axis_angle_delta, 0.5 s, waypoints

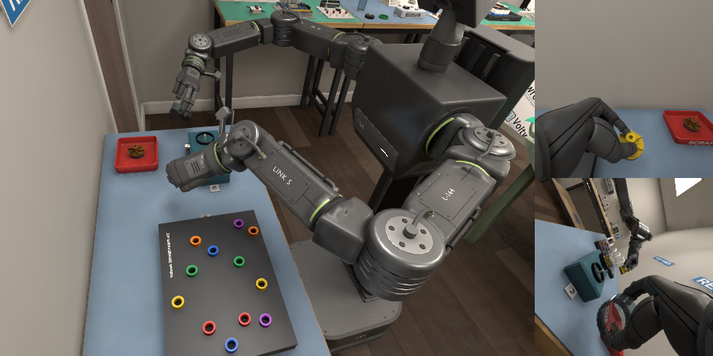R 559 -272 79, 49 38 -78, -1 90 43, 52, tips 13 7 105, 20 71 105, 5 71 105, -9 37 47, -18 35 43. L 600 5 103, 20 -60 -77, -95 -31 -1, 6, tips 13 -23 105, 14 -47 106, 5 -37 54, -8 -36 48, -18 -35 43. Base. Camera 613 518 582, -28 -67 -69, -95 29 11

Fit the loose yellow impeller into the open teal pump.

right position: 0.0 0.0 0.0; gripper: 3.7; thumb: 0.1 2.1 -0.2; index: -0.1 -1.0 0.0; middle: 0.0 -1.0 -0.2; ring: 0.0 0.0 0.0; little: 0.0 0.0 0.0
left position: -6.3 -13.4 0.9; rotation: -0.02 0.01 -1.00 22.8; gripper: 0.0; thumb: 0.1 -1.0 -0.2; index: 0.2 1.0 -0.4; middle: 0.0 0.0 -0.1; ring: 0.0 0.0 0.0; little: 0.0 0.0 0.0
base: 0.0 0.0 0.0
